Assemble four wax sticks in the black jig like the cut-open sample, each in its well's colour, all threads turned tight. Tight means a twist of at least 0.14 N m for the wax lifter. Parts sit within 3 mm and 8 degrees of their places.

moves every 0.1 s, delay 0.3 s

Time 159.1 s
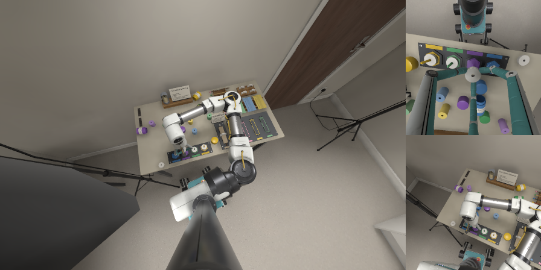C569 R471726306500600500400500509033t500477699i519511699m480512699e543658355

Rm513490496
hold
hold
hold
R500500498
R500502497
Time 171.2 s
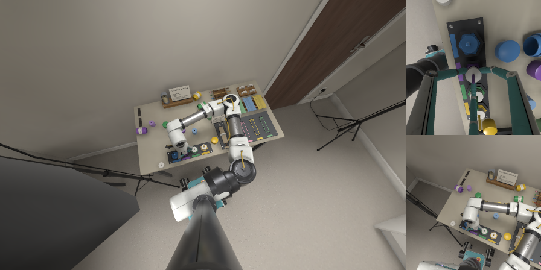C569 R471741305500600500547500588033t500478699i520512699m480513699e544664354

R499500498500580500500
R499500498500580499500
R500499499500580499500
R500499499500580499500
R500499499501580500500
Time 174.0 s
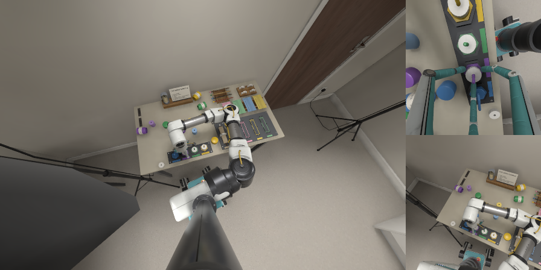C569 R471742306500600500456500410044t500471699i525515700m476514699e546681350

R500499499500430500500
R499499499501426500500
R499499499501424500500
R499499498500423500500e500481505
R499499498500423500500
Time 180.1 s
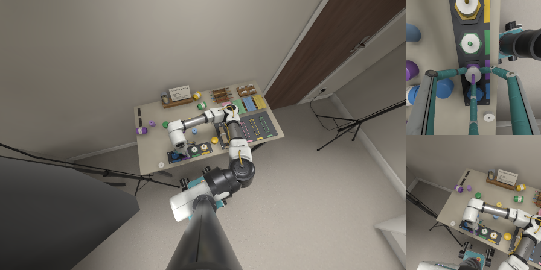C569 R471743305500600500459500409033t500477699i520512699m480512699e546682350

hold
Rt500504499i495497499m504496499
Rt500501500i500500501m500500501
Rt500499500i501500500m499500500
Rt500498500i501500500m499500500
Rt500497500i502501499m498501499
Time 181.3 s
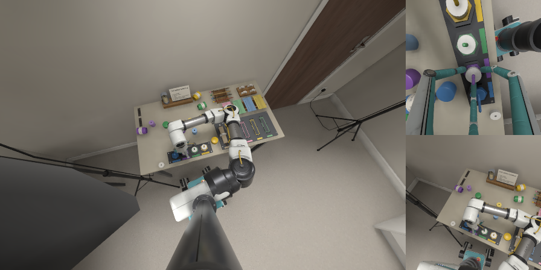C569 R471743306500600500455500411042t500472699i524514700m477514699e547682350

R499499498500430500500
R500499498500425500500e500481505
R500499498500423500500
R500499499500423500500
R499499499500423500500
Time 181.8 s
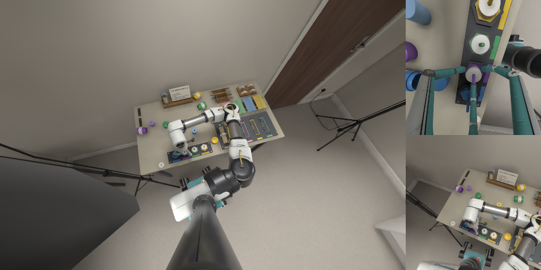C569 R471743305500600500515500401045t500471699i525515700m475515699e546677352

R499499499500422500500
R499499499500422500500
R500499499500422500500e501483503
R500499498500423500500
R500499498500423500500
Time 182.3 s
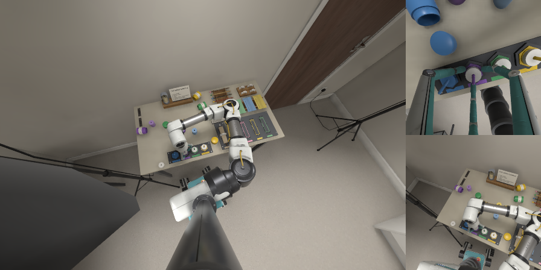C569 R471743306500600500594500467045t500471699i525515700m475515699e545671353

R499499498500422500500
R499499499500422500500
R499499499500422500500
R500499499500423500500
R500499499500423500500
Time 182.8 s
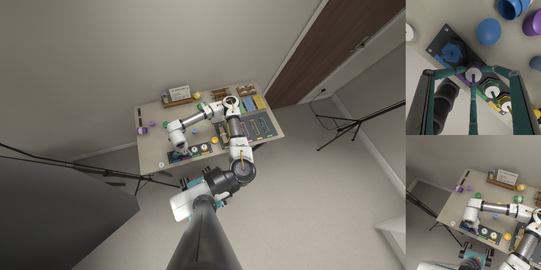C569 R471743306500600500580500560045t500471699i525515700m475515699e544666354

R500499498499422500500e502486502
R500499499500422500500
R499499499500422500500
R499499499500423500500
R500499499500436499500
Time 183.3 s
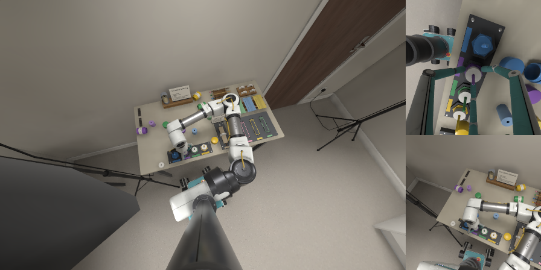C569 R471743305500600500474500596045t500471699i525515700m475515699e543660355

R500499499500459500500
R499499499500480500500
hold
hold
hold
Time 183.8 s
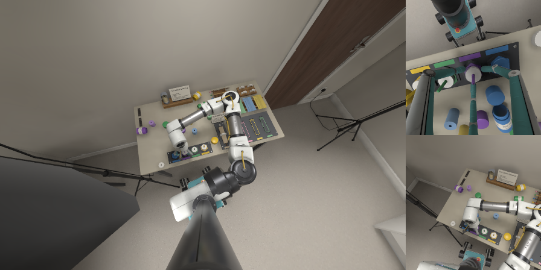C569 R471743305500600500410500545045t500471699i525515700m475515699e543657355

hold
Rt500502500i498498500m502499500
Rt500504500i496497500m504498500
Ri496497500
Rt500504500i495498500m504498500
Rt500504500i495498500m504498500
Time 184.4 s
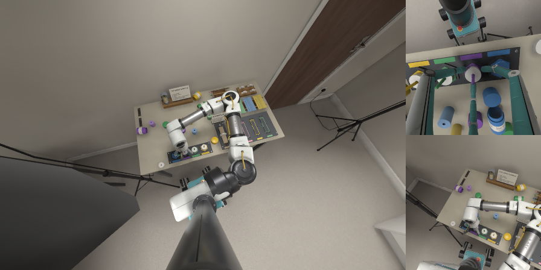C569 R471743306500600500408500539041t500473699i523513700m476514699e543657355

Rt500499500i500500499m504498500
Rt500502499i496497498m503498499
Rt500507498i490494497m509495497
R500499498500504500500t500509498i488493497m509494497
R500499498500524500500i489494497
R500500498500548500500
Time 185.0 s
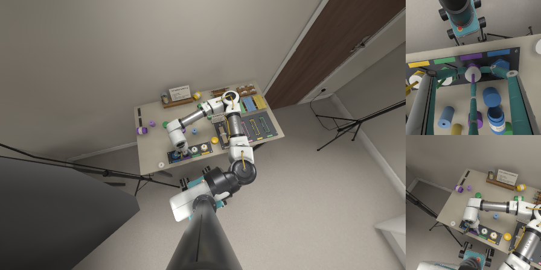C569 R471743306500600500408500539035t500475699i521512699m480512699e543657355

R500500499500567500500e505509499
R500500498500575500500
R500500498500578500500
R500500498500579500500
R500499498500580500500t500508498i488492497m510492497e504511498
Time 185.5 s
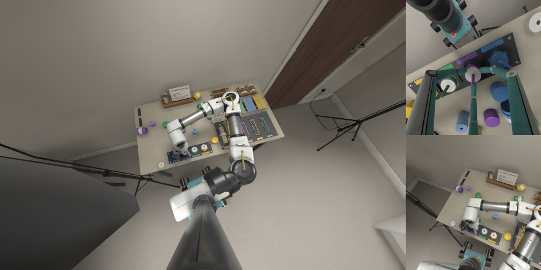C569 R471743306500600500431500573034t500476699i520512699m480512699e543659355

R500499498500580500500t500509498i487492496m511491496
R499499498500580500500t500510497i486491495m512490495
R499500498500580500500t500511497i485491495
R499500499500580500500
R499500499500580500500e504514497
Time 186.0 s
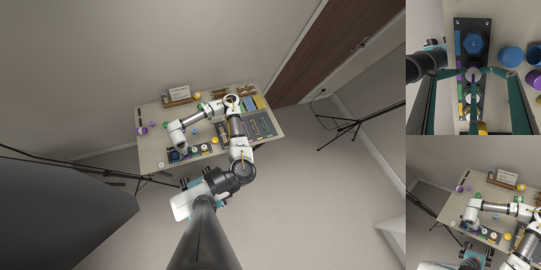C569 R471743305500600500544500590033t500477699i520511699m481512699e545664354

R499500499500580500500m512490496
R499499499500580500500
R499500499500580500500t500507498i490494497m508492497
R499499499500578499500e503513497
R499500499500570499500
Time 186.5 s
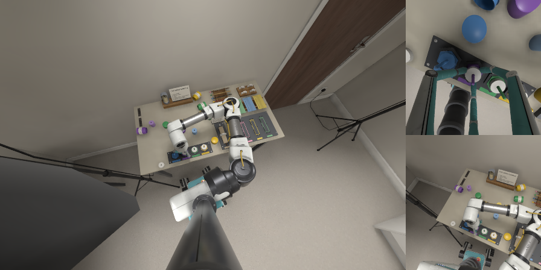C569 R471743306500600500599500511033t500477699i520512699m481512699e545669354

R499499499500560500500i490493497
R499500499501547500500
R499499499501537500500
R499500499500530500500
R499499499500527500500
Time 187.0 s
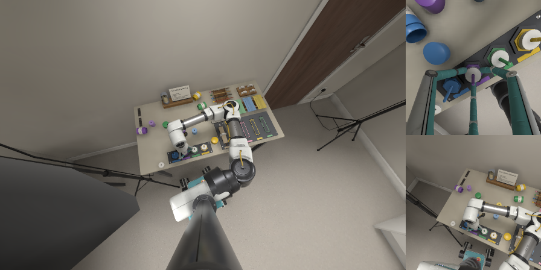C569 R471743305500600500555500416033t500477699i520512699m480512699e546675352

R499499499500526500500
R499499499501526500500t500508498i488493496m509491497
R500499499500527500500t500509498i486492496m510489496
R500499499500527500500t500511497i484492495m511488495
R500499499500527500500i483493495m510488496
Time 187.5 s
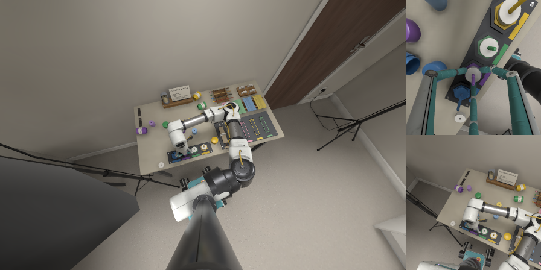C569 R471743305500600500519500402033t500476699i521511699m481512699e546678351

R500499499500525500500i483494495m510487496
R500499499500521500500m509486496
R500499499500516500500
R500499499500496500500i482496495m508485496
hold
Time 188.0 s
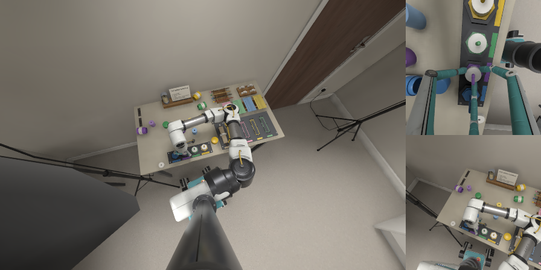C569 R471743305500600500479500402033t500477699i521509699m482513699e547681350

hold
hold
hold
Rt500506498i490496497m506491497
Rt500501500i498499500m501499500
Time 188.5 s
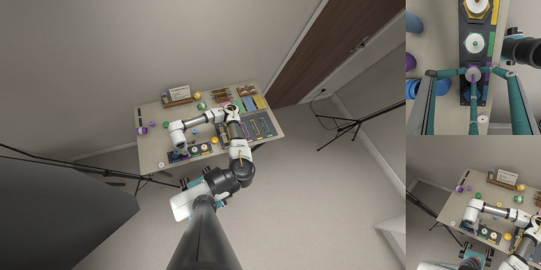C569 R471743305500600499480499402033t500477699i520511699m481512699e547681350

Rt500499500i501500500m499500500
Rt500499500i501501500m499501500
Rt500498500i501501500m498500500
Rt500497500i502501500m498501500
Rt500493500i507504500m493503500
hold
Rm495502500
Rt500498501
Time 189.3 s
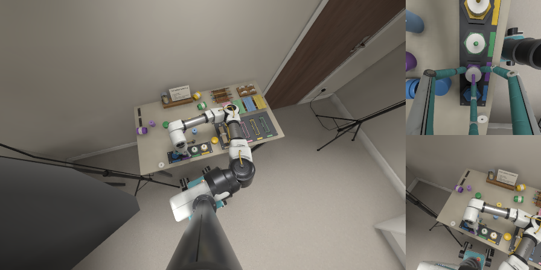C569 R471743306500600500480499402040t500473699i523513700m478514699e547681350

R499496498500498500500
R499489498500493500500
R499478498501484500500
R498465498501470500500
R491456495501456500500
R478454487500442500500e469455509
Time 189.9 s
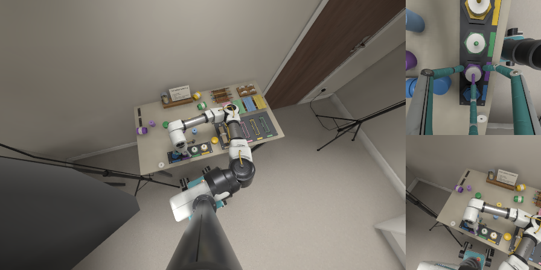C569 R471741305499600499484499401053t500466700i529516700m472517699e546679351

R463461479500433500500e452454505
R448474471500428500500
R440487466500426500500
R436497464500426500500
R437508465500426500500
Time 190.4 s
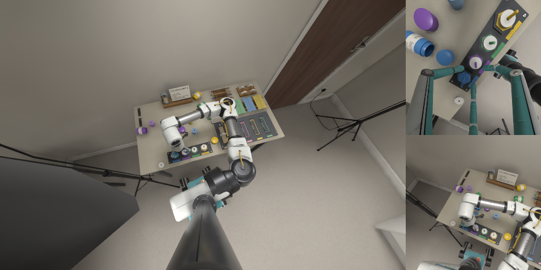C569 R463726301499600500552500415053t500466700i529516700m472517699e530664353

R441523467501425501500
R449535471500429501500
R460539477500438501500
R471535484500450501500
R482528489500463501500
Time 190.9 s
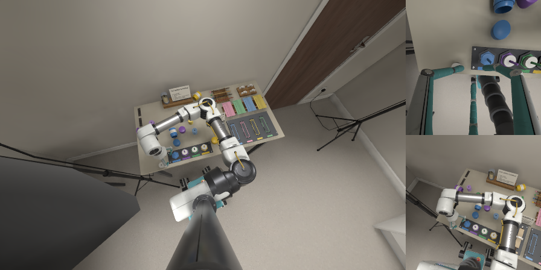C569 R439728288501600500600499502053t500466700i529516700m472517699e504663345

R490521493500475501500
R495514496500486501500
R497509498
R499505499
hold
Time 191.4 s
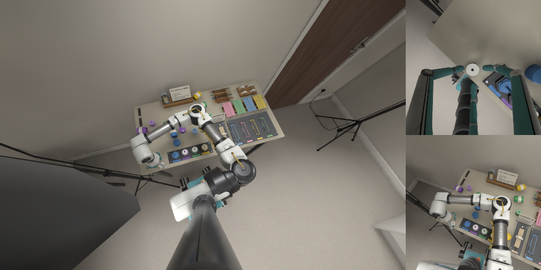C569 R430741283501600500581500558053t500466700i529516700m472517699e497667340

hold
hold
R501501498
R501503498
R501508499
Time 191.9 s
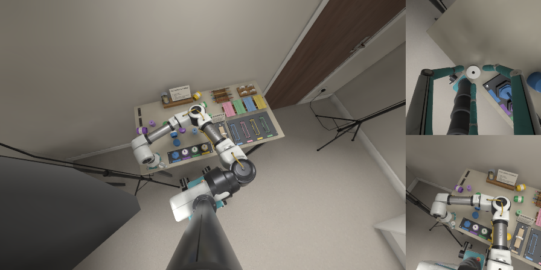C569 R429743283500600500579500561053t500466700i529516700m472517699e497668340

R501512499
R500512499
R499509499
R499506499
R500504499
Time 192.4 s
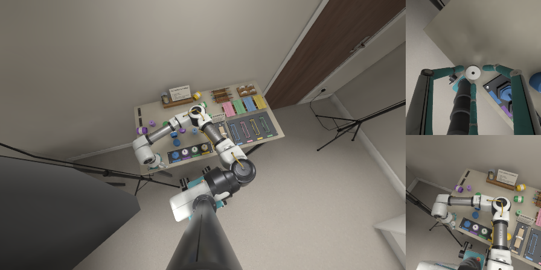C569 R430746283500600499579500561053t500466700i529516700m472517699e498670340

R500503499
hold
hold
hold
Rt500503500i497499500m502498500
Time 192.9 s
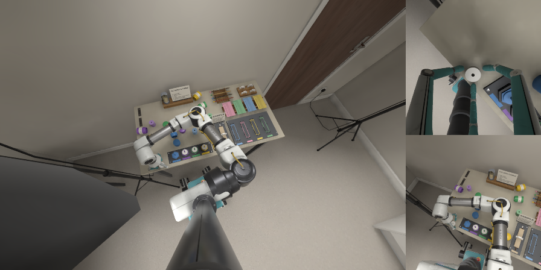C569 R429748283500600500579501561053t500466700i529516700m472517699e498671340

Rt500506500i495498500m504497500
hold
Rt500506500i495497500m504498500
Rt500506500i495497500m504498500
Rt500506500i495497500m504498500
Rt500506500i495497500m504498500
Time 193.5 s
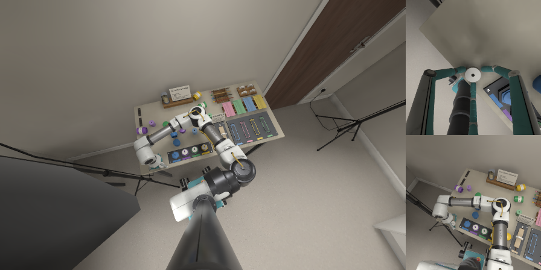C569 R429748283500600500579501561043t500472700i525514700m475514699e498671340

Rt500503499i497498499m503498499
Rt500506498i491495497m509495498
Rt500511496i486491494m514491495
R500498498500499500500t500512496i484491495m516491495
R500494499500494500500i485492495
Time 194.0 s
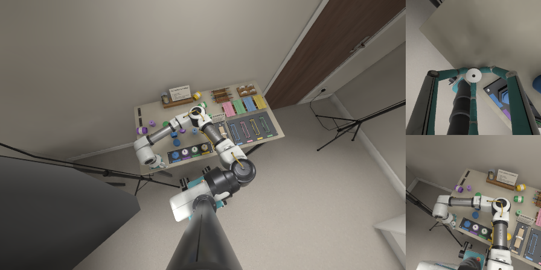C569 R429748283500600500579501561034t500478700i520512700m478513700e498671340

R501487500500486500500
R504480502500473500500t500510497
R507474505500460500500m515491495
R513468509500446500500
R517465512500436500500
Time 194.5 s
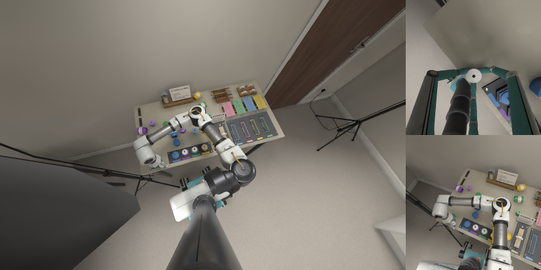C569 R430745283500600499571501571033t500479699i519512699m479513699e498668340

R521463514500430500500
R524464516500427500500
R526465518500426500500
R527468519500425499500
R530474521500425499500
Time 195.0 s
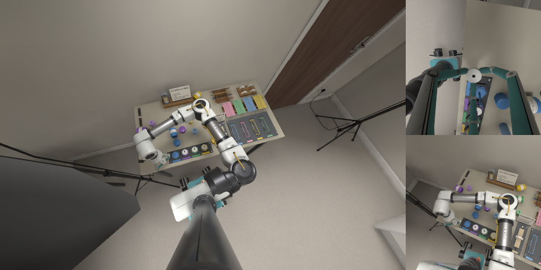C569 R436733288500600499502501600033t500479699i519512699m479513699e503660345

R532482522500427499500
R530491521500435500500
R525500517500446500500
R516506511500460500500
R508509505501471499500
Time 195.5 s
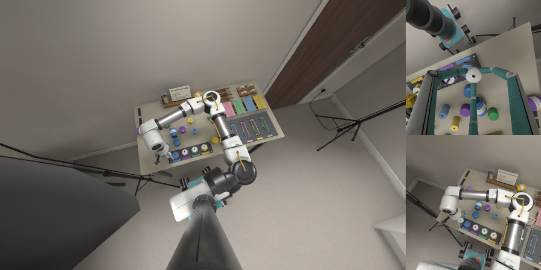C569 R448722297500600499415500553033t500479699i519512699m479513699e516652351

R503509501501483499500
R500508499
Ri485493495m516490494
R500503499500499500500
hold
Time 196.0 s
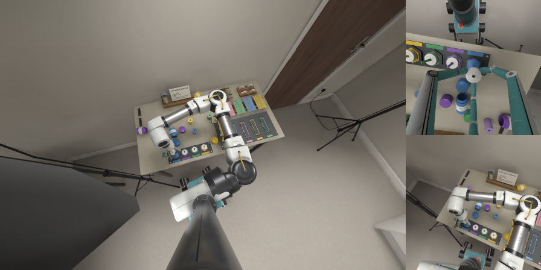C569 R453725301500600500400500507033t500479699i519512699m479513699e524653353

hold
Rm516491495
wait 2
R500499498
R500501497
R501502497
R501504497
R500506498
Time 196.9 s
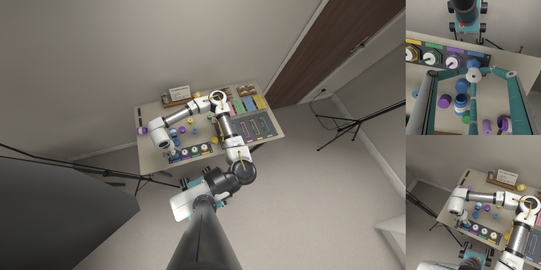C569 R453726301500600500400500506033t500479699i519512699m478512699e524653353

R500507498
R499507499
R499506499
R500506499
R500506498
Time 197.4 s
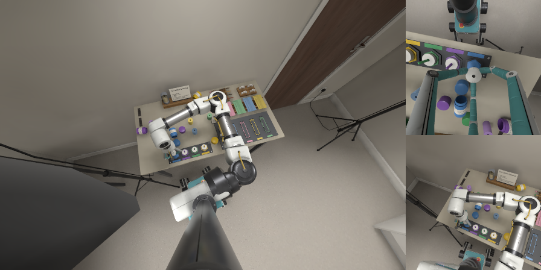C569 R454728300500600500400500506033t500479699i519512699m478512699e524655353

R500507498
R499507498
R499506499
R499506499
R500506499
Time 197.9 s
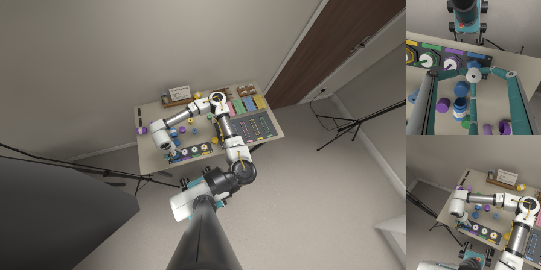C569 R454731300500600500400500506033t500479699i519512699m478512699e524656353

R500507499
R500507499
R500507498
R499506498t499509498m517492495
R499506498
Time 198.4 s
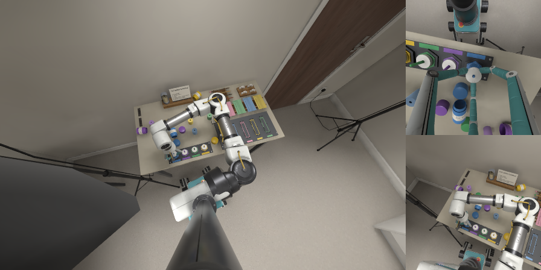C569 R454735300500600500400500506033t500479699i519512699m478512699e524658353

R499506499
R500507499
R500507499
R500507499
hold
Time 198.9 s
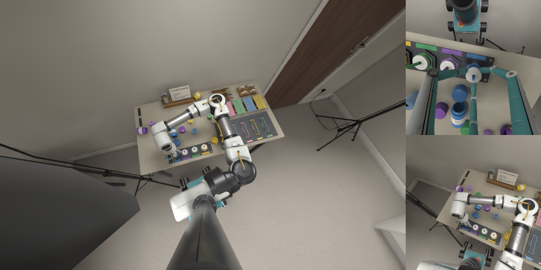C569 R453738300500600500400500506033t500479699i519512699m479513699e524660352

hold
R499501498
hold
hold
hold
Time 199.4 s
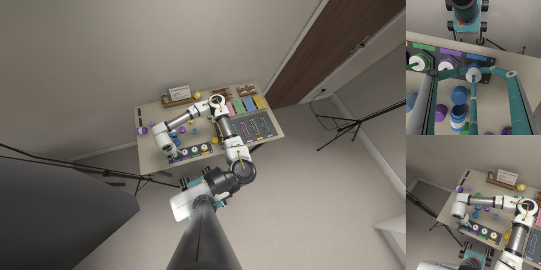C569 R454740300500600500400500506033t500479699i519512699m479513699e525661352

R500500499
R500500499500504500500
R499500499500525500500
R499500498500549500500
R498501498500567500500
R498501498500575500500
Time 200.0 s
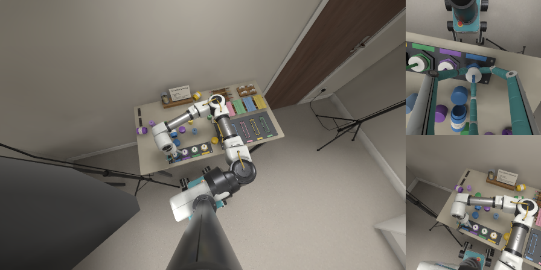C569 R453740300500600500401500513033t500479699i520511699m479513699e524661352

R498501498500578500500t499509498i485494496m516490495
R498501499500579500500
R498500499500580500500
R498500500500580500500
R498501500500580500500
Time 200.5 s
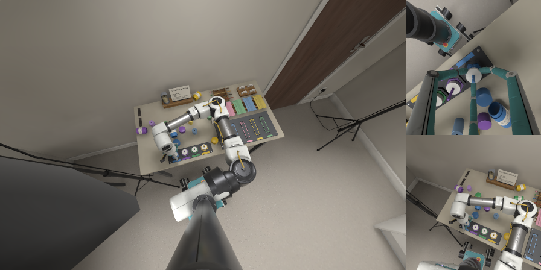C569 R453740300500600500458500591033t500479699i520512699m479513699e525666352

R498501500500580500500
R499501500500580500500
R499501500500580500500
R500501500500580500500
R500501500500580500500
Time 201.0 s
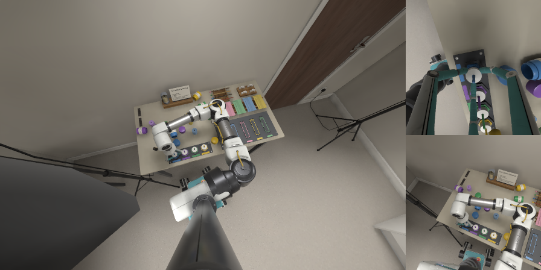C569 R452740300500600499563501578033t500479699i520512699m479513699e525671351

R500501500501580500500
R501501500501580499500
R501501500500580499500e504513497
R501501499500580500500e504505499
R501500499500580500500t499509498i485495496m516490494
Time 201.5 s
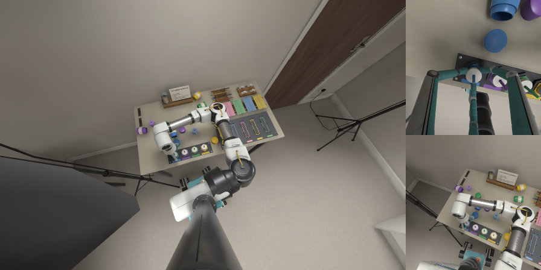C569 R452740301499600500599501488033t500479699i520512699m479513699e526676350

R501501499501580500500e503498501
R501501498500578500500e503499501
R501501498500573500500
R501500498500553500500
hold
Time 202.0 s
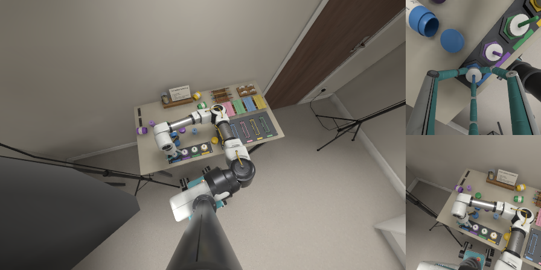C569 R453741301500600500523500403033t500479699i520512699m479513699e527679349

hold
hold
hold
hold
Rt500505499i493498498m508495498
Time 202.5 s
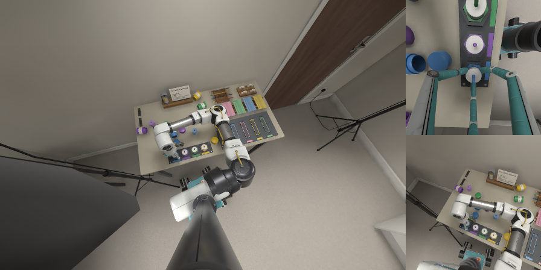C569 R453741301500600500477500403033t500479699i520512699m479512699e527681349

Rt500501500i500500501m500500501
Rt500499500i501500500m499500500
Rt500498500i501501500m499501500
Rt500498499i502501499m499501499
Rt500497500i502502500m498501500
Rt500495500i504502500m496502500
Rt500495500
Rt500497500m499500500
Rm501499500
R499499499500488500500
